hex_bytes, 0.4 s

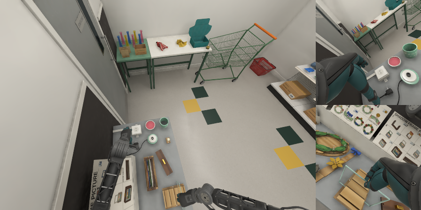R 169 931 -188, -4 100 -7, -95 -6 -31, 0, tips 15 40 124, 21 55 125, 4 54 125, -12 51 122. L -193 764 178, 0 100 0, 19 0 -98, 96, tips 15 12 123, 21 -106 124, 4 -106 125, -13 -107 122. Base. Camera 1066, 0 86 51, 100 0 0

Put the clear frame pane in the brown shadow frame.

807806797800800800FFF8008008008057ED8038077F17FB7FE7DF7F8800800800800800800000800800800800800800800800800800800800800800800
